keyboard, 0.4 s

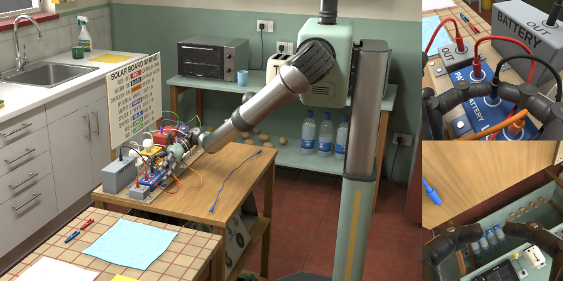R 168 843 2207, -2 81 59, -78 -38 50, 20, tips 0 -19 129, 23 103 129, 0 19 130, -23 95 135. L -229 868 1855, -75 37 -55, -58 3 81, 5, tips 0 14 130, 23 -77 146, 0 -9 132, -23 -77 145. Base. Camera 947, 0 37 93, 100 -1 0

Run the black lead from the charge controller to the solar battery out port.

L> a1 f6 x5
